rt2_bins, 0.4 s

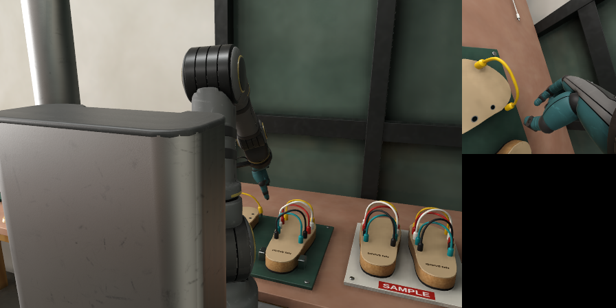R 511 68 91, 10 -27 -96, 94 35 0, 14, tips 13 21 105, 13 58 105, 5 37 63. Base. Camera -408 -228 454, 89 39 -26, 40 -92 -1

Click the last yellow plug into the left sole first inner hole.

0 127 129 131 150 137 118 244 128 135 127 128 121 127 128 128 127 128 128 128
